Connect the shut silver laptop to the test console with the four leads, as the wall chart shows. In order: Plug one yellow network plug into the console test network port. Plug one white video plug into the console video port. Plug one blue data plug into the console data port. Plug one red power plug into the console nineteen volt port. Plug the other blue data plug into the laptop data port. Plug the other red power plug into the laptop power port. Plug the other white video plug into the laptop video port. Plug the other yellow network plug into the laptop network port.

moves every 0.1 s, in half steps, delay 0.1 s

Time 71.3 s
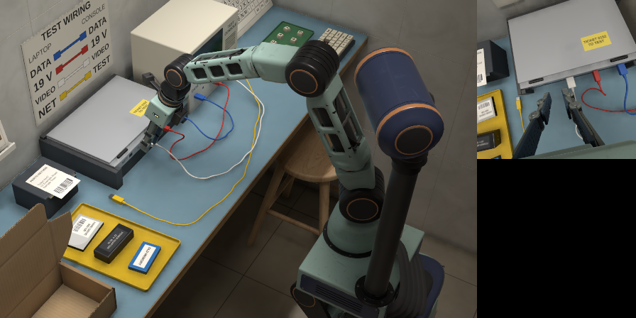C543 R455829615468593517548501588028e549729564

R466510409
R466514409500502500500
R468522421
R471528435
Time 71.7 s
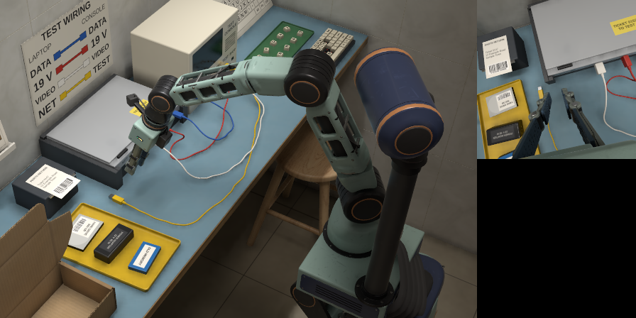C543 R448831595469593518550500587028e547730557

R477530458
R486528479
R491522491
hold
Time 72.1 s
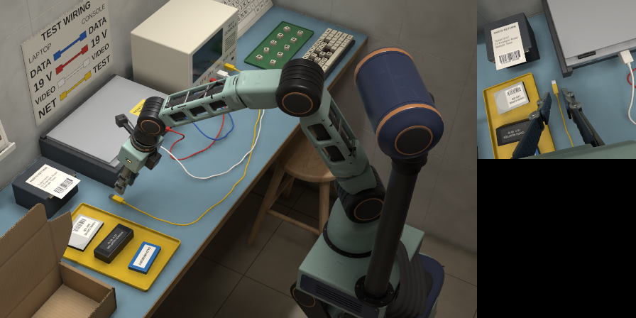C543 R443837585469593519550499586028e542733553

hold
hold
hold
R496516502500500500495
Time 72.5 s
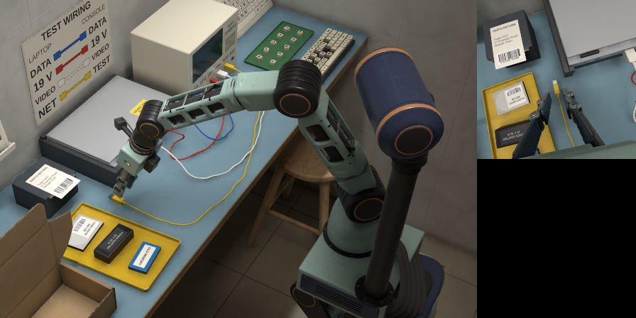C543 R443838585469593518550500587028e541733553

R492530505
R487540509498502498500
R485540509
R487534507
